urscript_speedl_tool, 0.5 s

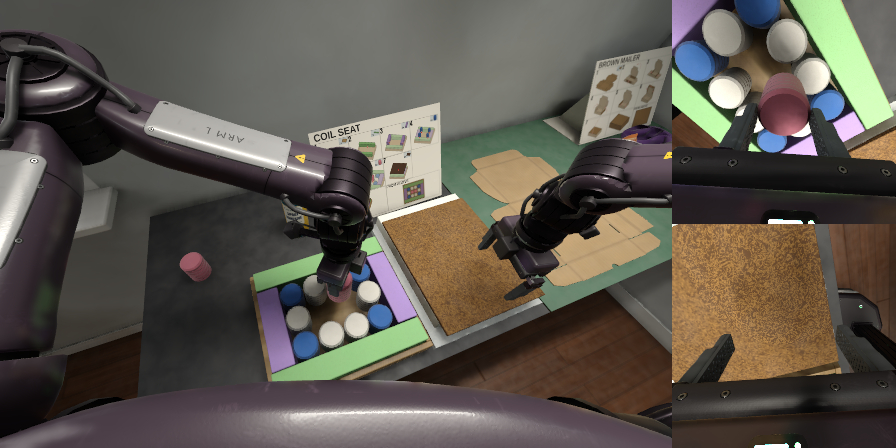R 348 516 256, 0 100 0, 13 0 -99, 110. L 8 513 235, 0 100 0, 37 0 93, 56. Base. Head 0 54. Camera 689, 0 81 59, 100 0 0

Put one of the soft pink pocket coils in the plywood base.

speedl(in_tool([0.000, 0.000, 0.000, 0.00, 0.00, 0.00]), a=5) # right
rq_move(0) # right
speedl(in_tool([-0.035, -0.014, -0.001, 0.00, -0.01, 0.09]), a=5) # left
rq_move(140) # left
set_base([0.000, 0.000, 0.000])
set_head([0.00, 0.00])
